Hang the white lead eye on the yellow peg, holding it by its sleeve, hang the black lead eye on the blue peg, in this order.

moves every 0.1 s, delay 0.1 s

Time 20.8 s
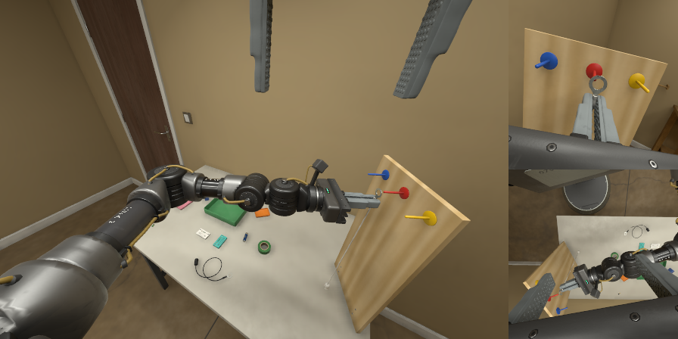C532 R516505293500600500404500527110e566469250 L572569323600500491491500400006e441572345 E516532

L499499470
L499500471
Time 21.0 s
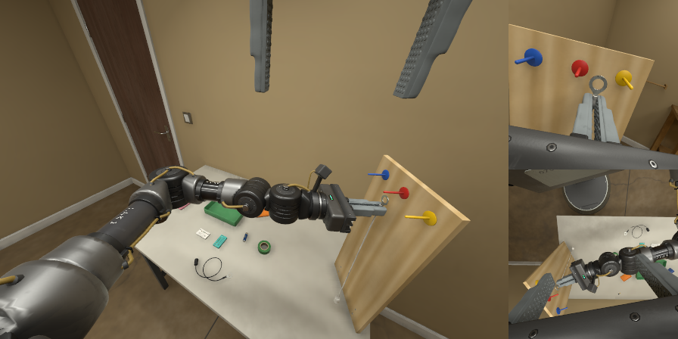C532 R516505293500600500404500527110e566469250 L572569317600500491491500400006e442573344 E516532

L499500473
L499500479e506500500
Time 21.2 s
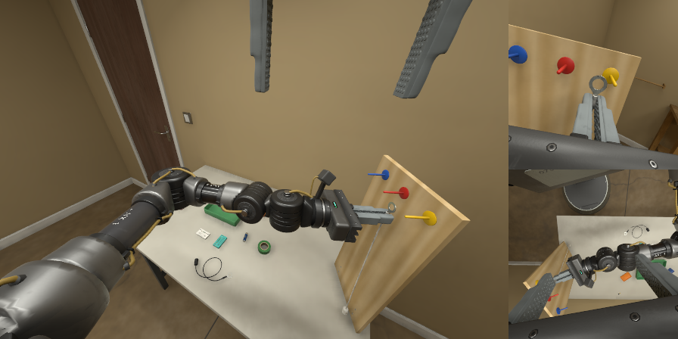C532 R516505293500600500404500527110e566469250 L572569312600500491491500400006e444574344 E516532

L499500487
L499499494
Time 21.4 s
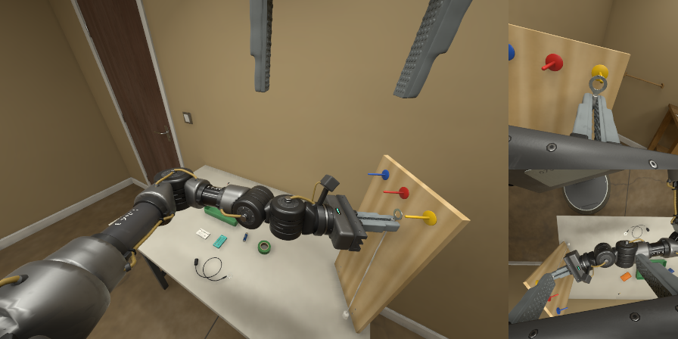C532 R516505293500600500404500528110e566470250 L571569309600500491491500400006e445573344 E516532

hold
hold
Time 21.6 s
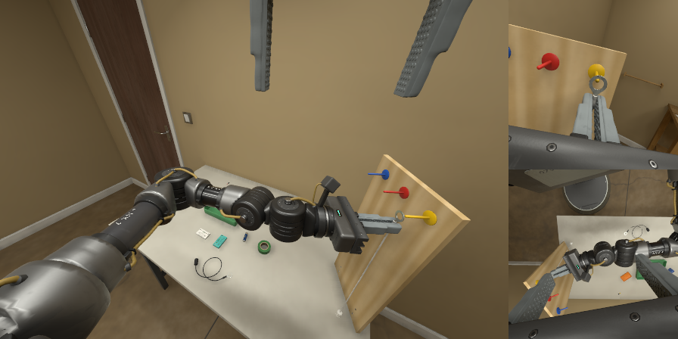C532 R516505293500600500404500528110e566469250 L571569308600500491491500400006e445573344 E516532

hold
L502500500
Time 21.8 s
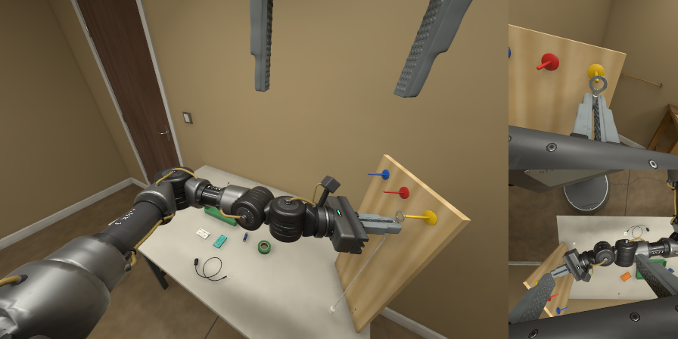C532 R516505293500600500404500528110e566470250 L571569308600500491491500400006e445573344 E516532

L504500500
L507500499
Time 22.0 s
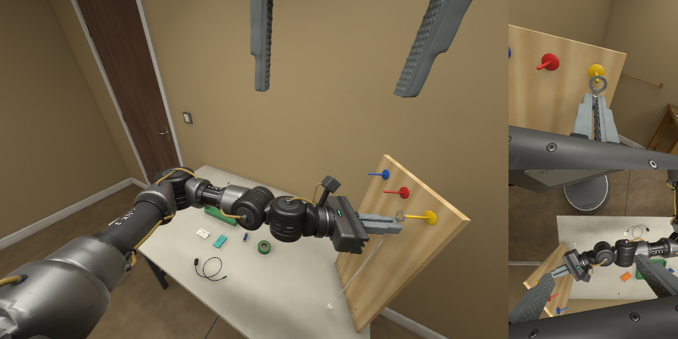C532 R516505293500600500404500528110e566469250 L572569308600500491491500400006e446573344 E516532

L508500499
L510500499
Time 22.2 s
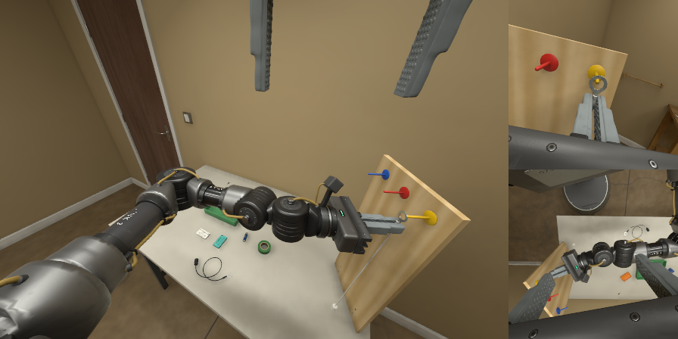C532 R516505293500600500404500528110e566469250 L573569308600500491491500400006e447573344 E516532

L510500499
L511500499
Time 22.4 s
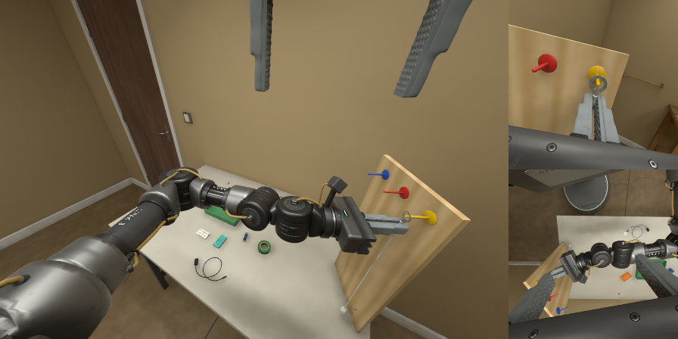C532 R516505293500600500404500528110e566469250 L576569308600500491491500400006e449573344 E516532

L511500499
L511500500
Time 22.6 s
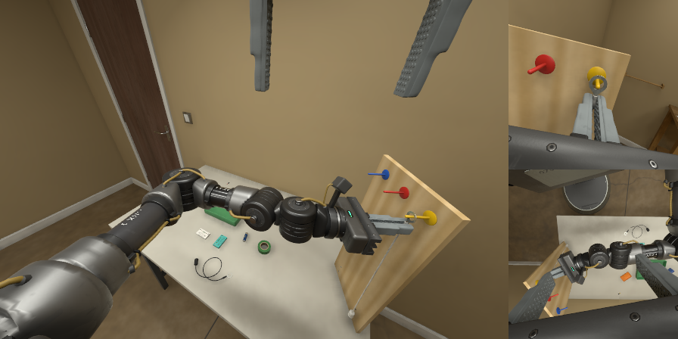C532 R516505293500600500404500528110e566469250 L578569308600500491491500400006e452573343 E516532

L510501499
L507502500
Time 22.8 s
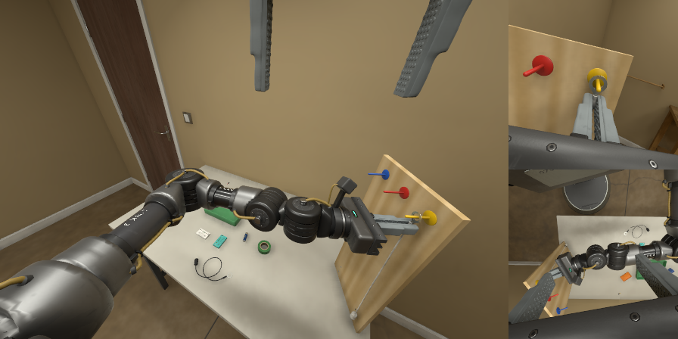C532 R516505293500600500404500528110e566469250 L580569308600500491491500400006e453574343 E516532

L504503499
hold
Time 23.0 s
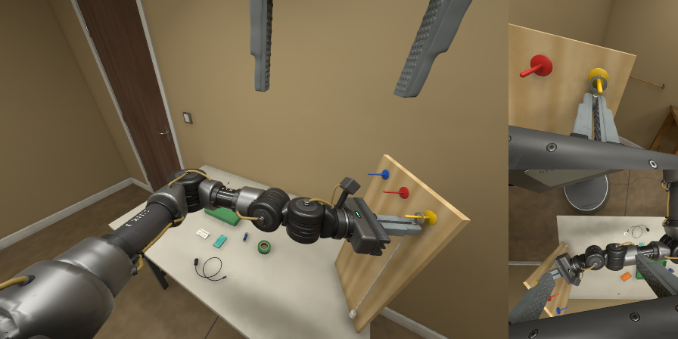C532 R516505293500600500404500528110e566469250 L581570308600500491491500400006e454574343 E516532

hold
L500500500
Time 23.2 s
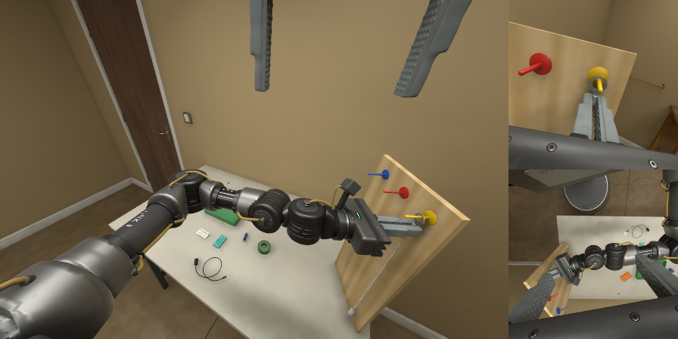C532 R516505293500600500404500528110e566469250 L581570308600500491491500400006e454574343 E516532

hold
hold
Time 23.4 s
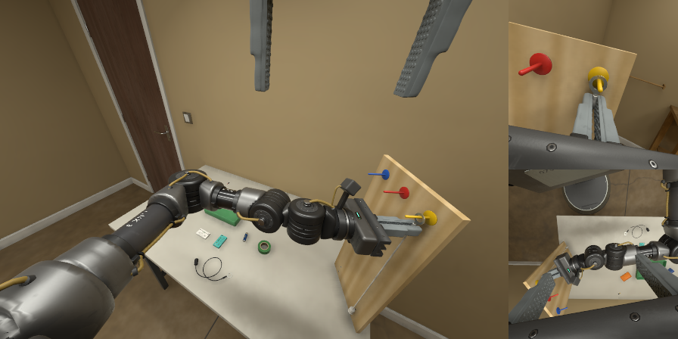C532 R516505293500600500404500528110e566469250 L581570308600500491491500400006e455574343 E516532

hold
L500500500500500500517
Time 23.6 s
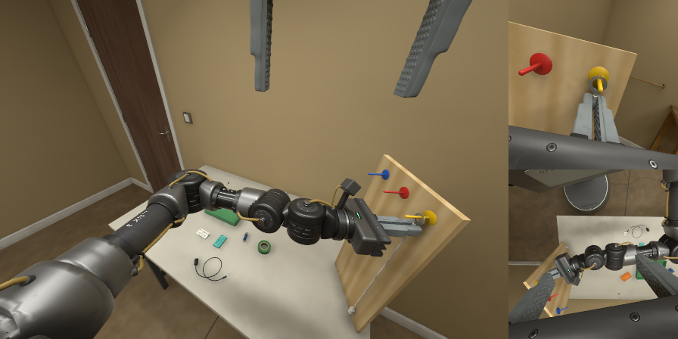C532 R516505293500600500404500528110e566469250 L581570308600500491491500400006e454574343 E516532

hold
hold
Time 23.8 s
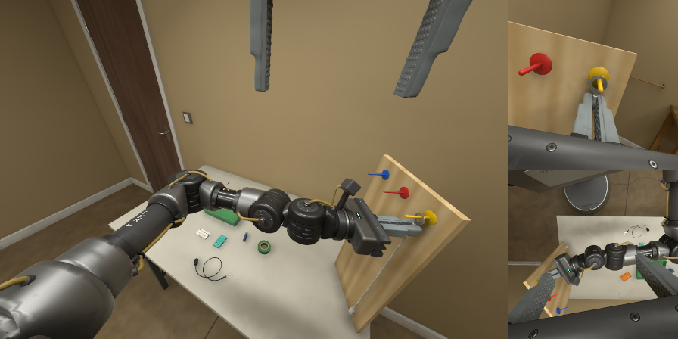C532 R516505293500600500404500528110e566469250 L581570308600500491491500400015e455574343 E516532

hold
hold
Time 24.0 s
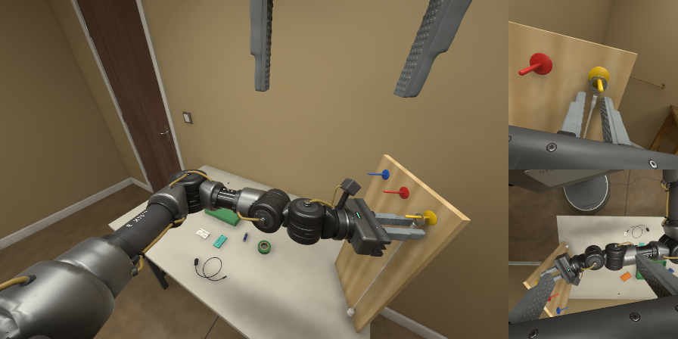C532 R516505293500600500404500528110e566469250 L581570308600500491491500400023e455574343 E516532

hold
L493500500
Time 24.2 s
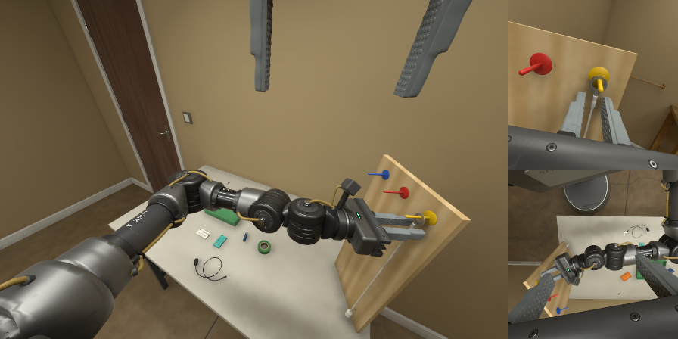C532 R516505293500600500404500528110e566469250 L581570308600500491491500400023e454574343 E516532

L485499500
L472500502
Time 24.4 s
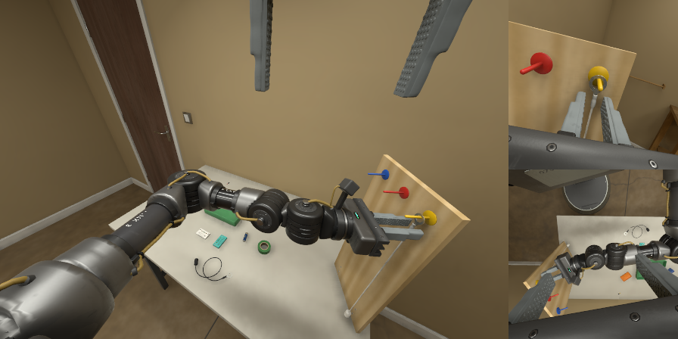C532 R516505293500600500404500528110e566469250 L578570308600500491491500400023e452574343 E516532

L462501504500500501500e462495505
L454508506500500504500e454491504
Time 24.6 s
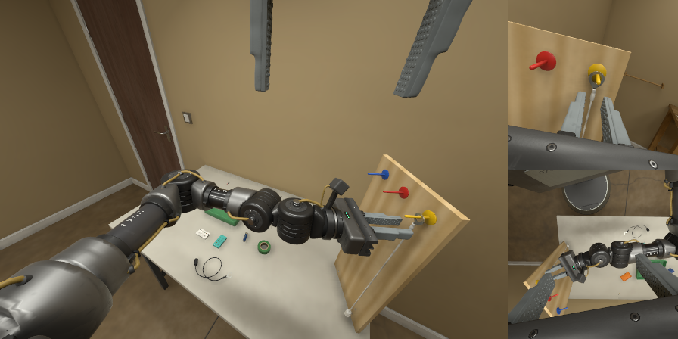C532 R516505293500600500404500527110e566469250 L571570308600500491491500400023e445574344 E516532

L452515508499500508500e452487502
L452529511497500513500e450483500
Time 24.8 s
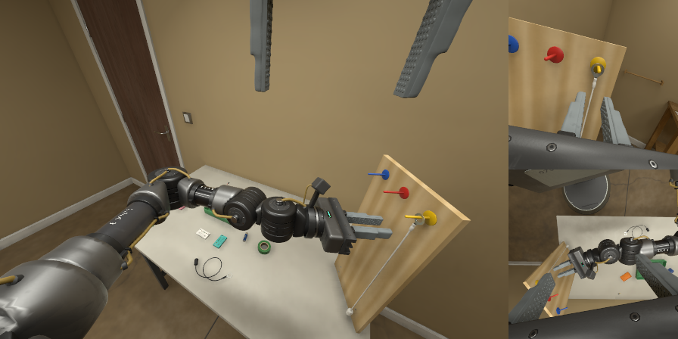C532 R516505293500600500404500527110e566469250 L562573310600505491491499400023e435572344 E516532

L452539513496499518500
L452546515495499522500
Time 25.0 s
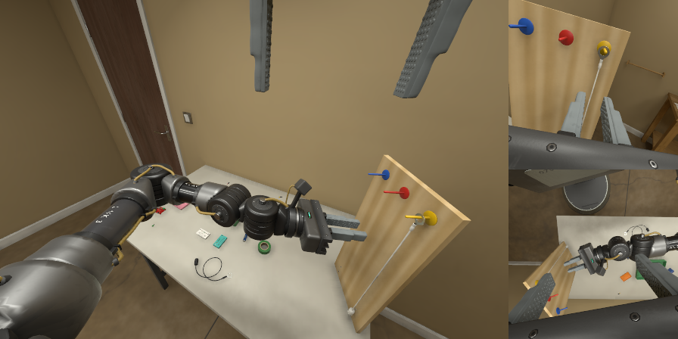C532 R516505293500600500404500527110e566469250 L552580312598515492492495400023e426568344 E516532

L451549516495498524500
L451549517495498524500
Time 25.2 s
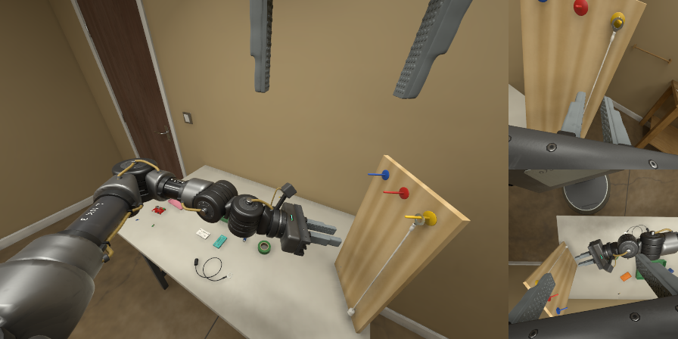C532 R516505293500600500404500528110e566469250 L543590315595530492495491401023e417564343 E516532

L450550516495497524500
L449550517496497524500e475478493
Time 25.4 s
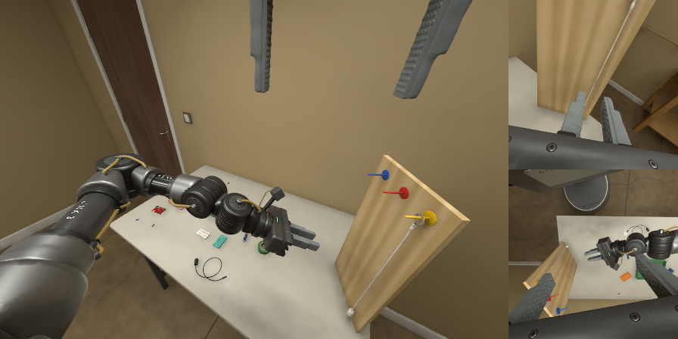C532 R516505293500600500404500528110e566469250 L533599318589544492498487401023e411560342 E516532

L449549517496496524500
L449548517496496524500
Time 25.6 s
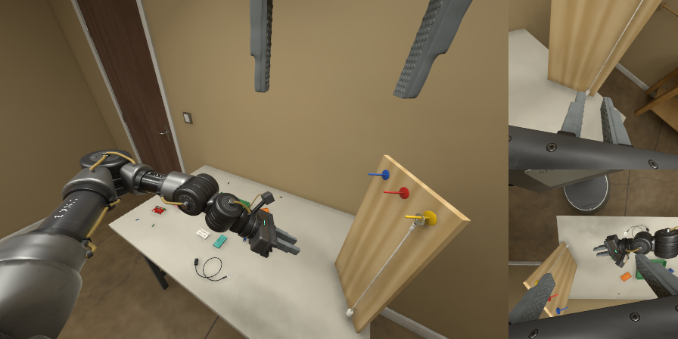C532 R516505293500600500404500528110e566469250 L523609322581558493503484401023e406556340 E516532

L449549516496495525500
L449549516497495525500
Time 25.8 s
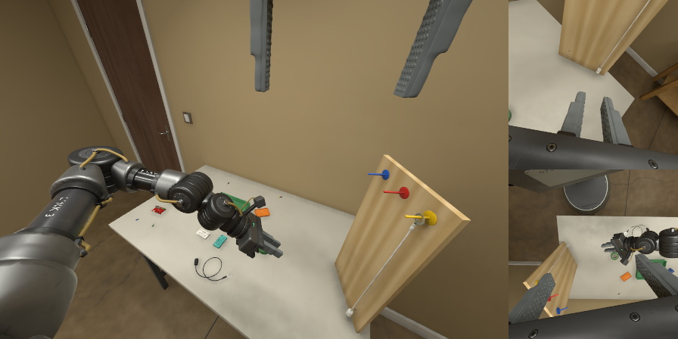C532 R516505293500600500404500528110e566469250 L513619325571570494509482402023e403555339 E516532

L448548517498495524500e499490499
Re500500500 L448548517498494524500e501493500
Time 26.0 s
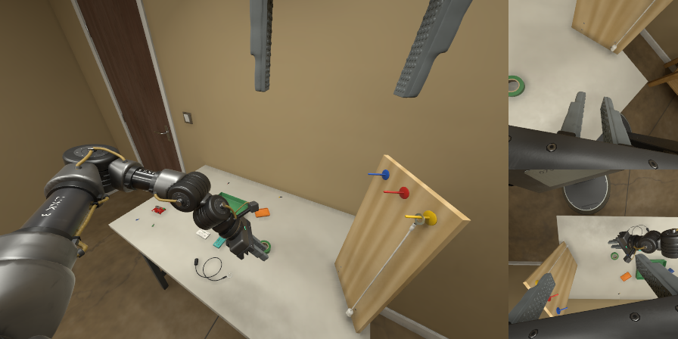C532 R516505293500600500404500527110e566469250 L502628328559580495515482403023e402554338 E516532

L447547517499494524500
L447547516499493524500
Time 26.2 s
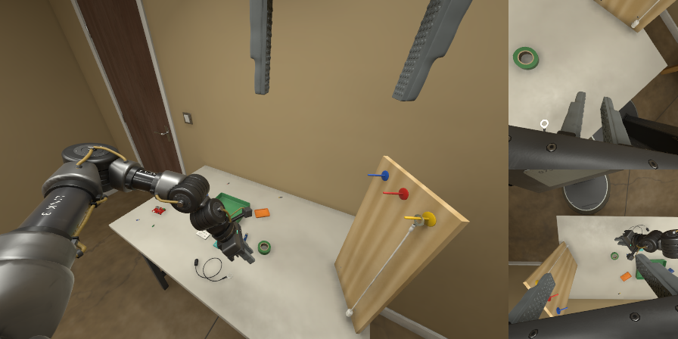C532 R516505293500600500404500527110e566469250 L492638331546589496522484404023e402553339 E516532

L449545517500494523500
L454546515500494522500
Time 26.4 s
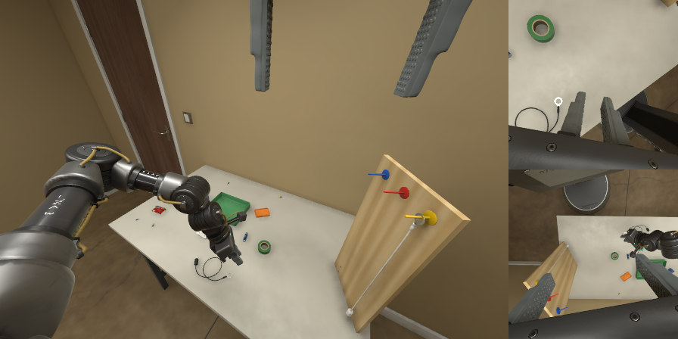C532 R516505293500600500404500527110e566469250 L482646334532595497528487405023e403554339 E516532

L460546512501494520500e521512508
L471545508501495517500
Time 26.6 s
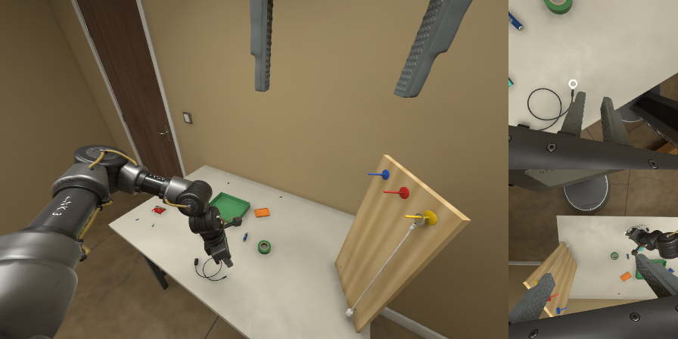C532 R516505293500600500404500528110e566469250 L473655337519598498534492406023e407557340 E516532

L480544505501496515500
L490541503501497511500
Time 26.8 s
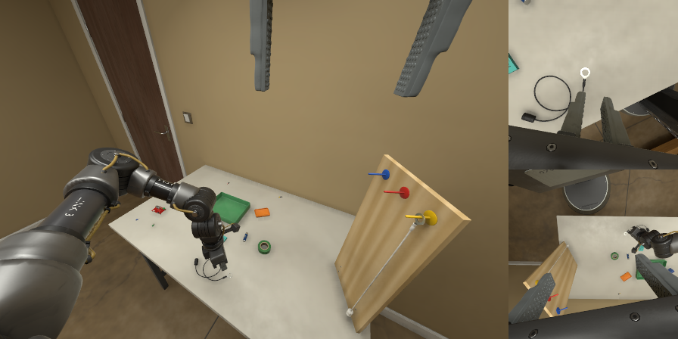C532 R516505293500600500404500528110e566470250 L469664338509600499537495407023e412560342 E516532

L495536501501497508500
L499526501501498505500
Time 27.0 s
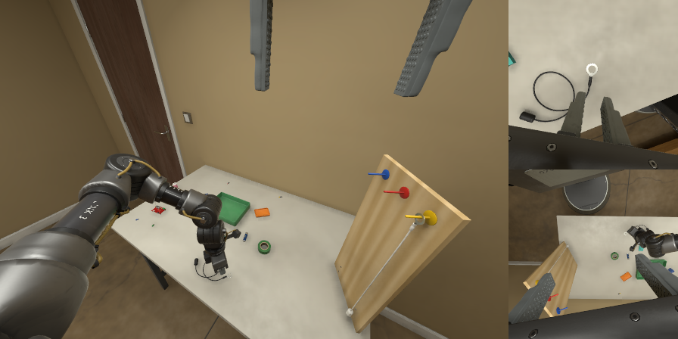C532 R516505293500600500404500528110e566469250 L468672338503600499539498408023e416565343 E516532

L499516500501499504500
L500508500
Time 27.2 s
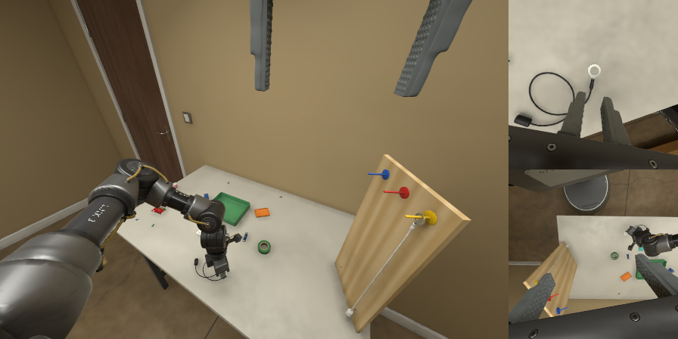C532 R516505293500600500404500528110e566469250 L468675339500600500540500408023e419568343 E516532

hold
hold
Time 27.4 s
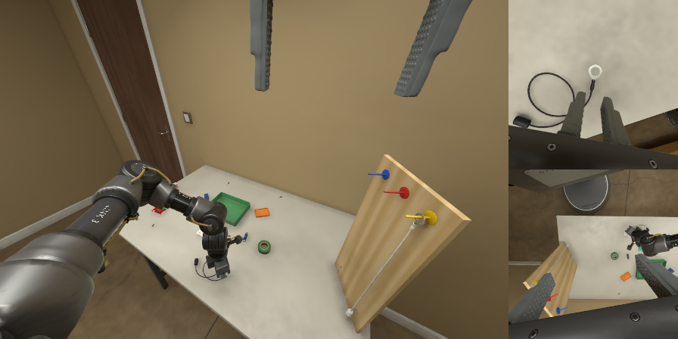C532 R516505293500600500404500528110e566469250 L467676339500600500540500408023e420569343 E516532

hold
L500505501500499500496
L501511501500498500500
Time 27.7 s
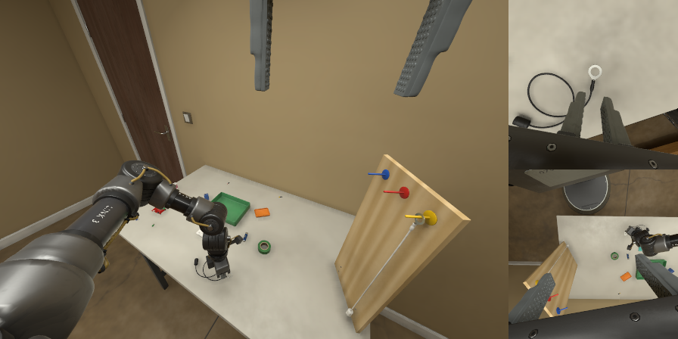C532 R516505293500600500404500528110e566470250 L468677339500600500540500408023e420569343 E516532

L501518501500497500500
L502521501500497500500
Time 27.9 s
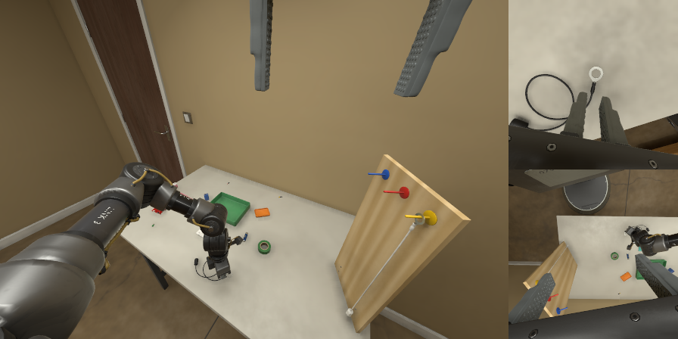C532 R516505293500600500404500528110e566469250 L468680339500600500542500409019e421572343 E516532

L501519502
L501515501500499500500
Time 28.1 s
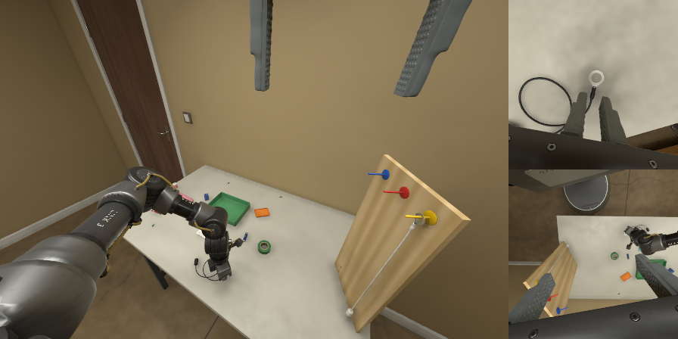C532 R516505293500600500404500528110e566469250 L468684339500600500543500410019e422575343 E516532

L500510500
L500507499
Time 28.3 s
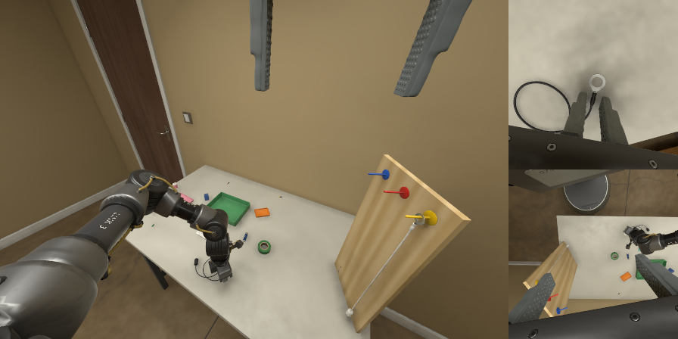C532 R516505293500600500404500528110e566469250 L468686339500600500544500410019e422576342 E516532

L500503500
hold
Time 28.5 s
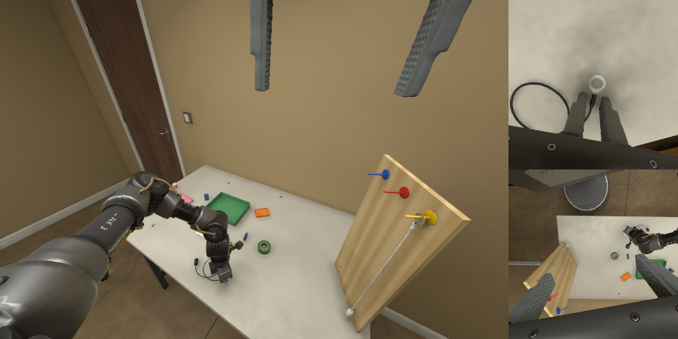C532 R516505293500600500404500528110e566470250 L468687339500600500544500410019e422577342 E516532

L500500500500500500482
hold
hold
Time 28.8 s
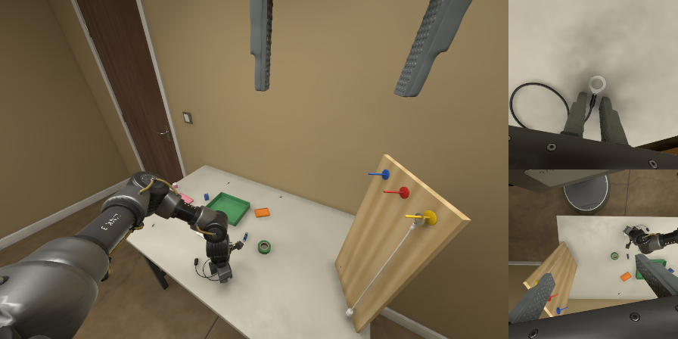C532 R516505293500600500404500528110e566469250 L468687339500600500544500410019e422577342 E516532

hold
hold
